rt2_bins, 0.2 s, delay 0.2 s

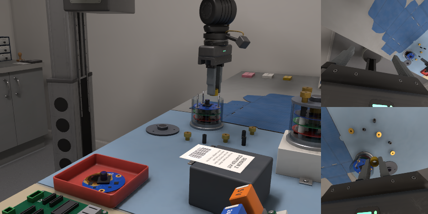R 509 -415 952, 0 0 -100, -43 -90 0, 23. L 626 91 1248, 0 0 -100, 0 -100 0, 110. Base. Camera 515 -1281 1130, -17 95 -26, 98 18 1

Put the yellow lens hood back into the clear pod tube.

0 123 148 128 128 129 140 210 128 128 128 128 128 128 0 128 128 128
